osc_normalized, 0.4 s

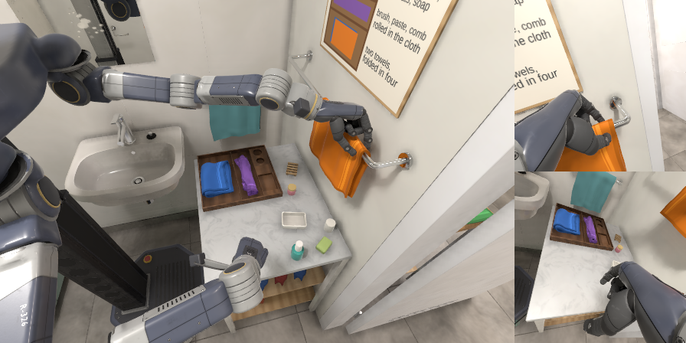R 443 -260 182, -15 9 -99, 50 87 0, 47, tips 15 4 125, 15 89 125, 7 43 74, -10 40 66, -22 39 59. L 753 -173 470, 40 -44 -80, -89 0 -45, 9, tips 15 -29 125, 15 -62 127, 7 -44 66, -9 -40 59, -21 -40 53. Base. Camera 429 -530 850, 15 66 -74, 97 -23 -1

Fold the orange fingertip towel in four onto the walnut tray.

[0.001, 0.003, 0.000, 0.000, 0.000, 0.000, 0.03, 0.000, 0.000, 0.000, 0.000, 0.000, 0.000, 0.000, 0.000, 0.000, 0.000, 0.000, 0.000, 0.000, 0.000, 0.000, -0.017, 0.001, 0.028, 0.000, 0.000, 0.000, 1.00, 0.000, 0.000, 0.000, 0.000, 0.000, 0.000, 0.000, -0.007, -0.002, -0.002, -0.007, -0.005, 0.000, 0.000, 0.000, 0.000, 0.000, 0.000]
